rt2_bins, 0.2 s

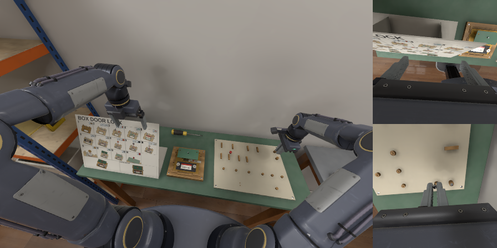R 500 -414 954, 0 0 -100, 100 -1 0, 8. L 403 298 1152, 0 0 -100, 0 -100 0, 110. Base. Camera 51 10 1590, 66 10 -74, 14 -99 0

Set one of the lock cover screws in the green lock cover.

0 125 163 131 128 128 128 255 128 128 128 128 128 128 0 128 128 128
